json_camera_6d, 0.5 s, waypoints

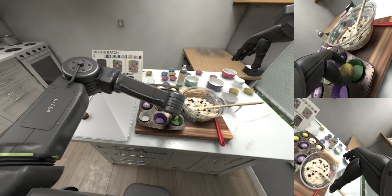R 320 -112 324, 0 72 70, 11 -69 71, 81, tips 13 -10 103, 18 89 104, 3 90 105, -11 90 102, -24 88 86. L 142 89 509, -1 71 70, -48 61 -63, 36, tips 12 -13 104, 20 -62 106, 5 -62 105, -8 -35 49, -18 -34 44. Base. Camera 1439, 0 -71 -70
{"right": {"position": [0.320, -0.112, 0.324], "rotation": [-0.994, -0.073, 0.077, 0.106, -0.695, 0.711], "gripper": 0.081, "thumb": [0.013, -0.010, 0.103], "index": [0.018, 0.089, 0.104], "middle": [0.003, 0.090, 0.105], "ring": [-0.011, 0.090, 0.102], "little": [-0.024, 0.088, 0.086]}, "left": {"position": [0.142, 0.089, 0.509], "rotation": [0.877, 0.340, -0.339, -0.480, 0.612, -0.629], "gripper": 0.036, "thumb": [0.012, -0.013, 0.104], "index": [0.020, -0.062, 0.106], "middle": [0.005, -0.062, 0.105], "ring": [-0.008, -0.035, 0.049], "little": [-0.018, -0.034, 0.044]}, "base": [0.000, 0.000, 0.000]}

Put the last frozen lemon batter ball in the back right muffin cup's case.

{"right": {"position": [0.319, -0.112, 0.324], "rotation": [-0.994, -0.072, 0.077, 0.106, -0.695, 0.712], "gripper": 0.081, "thumb": [0.013, -0.010, 0.103], "index": [0.018, 0.089, 0.104], "middle": [0.003, 0.090, 0.105], "ring": [-0.011, 0.090, 0.102], "little": [-0.024, 0.088, 0.086]}, "left": {"position": [0.154, 0.102, 0.515], "rotation": [0.879, 0.333, -0.340, -0.476, 0.613, -0.630], "gripper": 0.022, "thumb": [0.013, -0.020, 0.104], "index": [0.020, -0.057, 0.105], "middle": [0.005, -0.060, 0.105], "ring": [-0.008, -0.036, 0.048], "little": [-0.018, -0.034, 0.044]}, "base": [0.000, 0.000, 0.000]}
